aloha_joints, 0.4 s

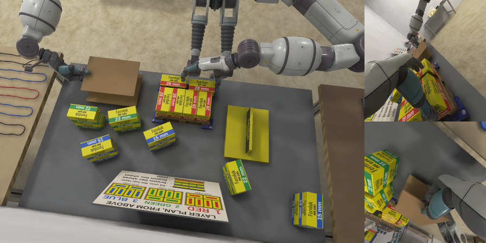R joints 126 99 -107 86 143 -88 71, 489 -602 107, 6 100 1, 0 1 -100, 0, tips 21 46 152, 29 66 154, 6 65 154. L joints 118 45 -90 136 71 -38 -4, 500 -81 118, 23 -25 -94, 12 97 -23, 119, tips 21 22 148, 29 -137 150, 6 -136 151. Torso joints 311. Camera 1075 -135 1037, -38 -2 -93, -6 100 1
[2.053, 0.791, -1.579, 2.374, 1.242, -0.672, -0.078, 1.00, 0.021, 0.022, 0.148, 0.029, -0.137, 0.150, 0.006, -0.136, 0.151, 2.196, 1.732, -1.875, 1.501, 2.502, -1.537, 1.235, 0.00, 0.021, 0.046, 0.152, 0.029, 0.066, 0.154, 0.006, 0.065, 0.154, 0.311]

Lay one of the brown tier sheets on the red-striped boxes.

[2.078, 0.797, -1.559, 2.378, 1.272, -0.686, -0.067, 1.00, 0.022, 0.019, 0.149, 0.029, -0.137, 0.149, 0.006, -0.136, 0.151, 2.250, 1.753, -1.852, 1.653, 2.491, -1.479, 1.376, 0.00, 0.022, 0.057, 0.149, 0.029, 0.059, 0.151, 0.006, 0.062, 0.152, 0.311]
